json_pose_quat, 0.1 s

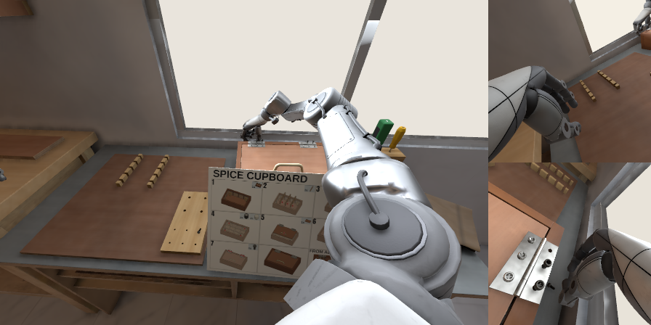R 695 -605 69, 0 0 -100, 77 63 0, 5, tips 17 35 122, 19 66 123, 7 47 80, -11 44 71. L 763 193 261, 0 -29 -96, -66 71 -22, 24, tips 15 -30 134, 26 -70 135, 6 -70 136, -11 -44 71. Base. Head -41 39. Camera 122 -58 591, 58 -51 -63, -66 -76 0
{"right": {"position": [0.695, -0.605, 0.069], "rotation": [0.001, 0.428, 0.904, -0.002], "gripper": 0.005, "thumb": [0.017, 0.035, 0.122], "index": [0.019, 0.066, 0.123], "middle": [0.007, 0.047, 0.080], "ring": [-0.011, 0.044, 0.071]}, "left": {"position": [0.763, 0.193, 0.261], "rotation": [0.051, 0.351, -0.925, 0.139], "gripper": 0.024, "thumb": [0.015, -0.030, 0.134], "index": [0.026, -0.070, 0.135], "middle": [0.006, -0.070, 0.136], "ring": [-0.011, -0.044, 0.071]}, "base": [0.000, 0.000, 0.000], "head": [-0.715, 0.682]}

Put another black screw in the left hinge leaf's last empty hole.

{"right": {"position": [0.689, -0.601, 0.050], "rotation": [-0.008, 0.460, 0.888, 0.005], "gripper": 0.006}, "left": {"position": [0.763, 0.193, 0.262]}, "head": [-0.712, 0.683]}
